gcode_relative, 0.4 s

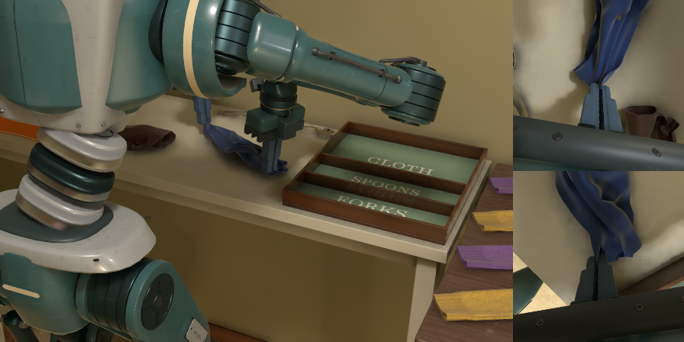R 367 -176 31, 1 11 -99, 89 -46 -4, 2. L 478 17 51, -3 -11 -99, -90 43 -2, 2. Base. Camera -886 -650 719, 82 33 -46, 38 -93 1

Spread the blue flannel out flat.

T1 G91 G1 X-3.6 Y-1.5 Z0.0 A-0.1 B0.2 C0.0 S3.2
T2 G91 G1 X5.1 Y3.9 Z0.4 A0.0 B0.0 C0.0 S3.3
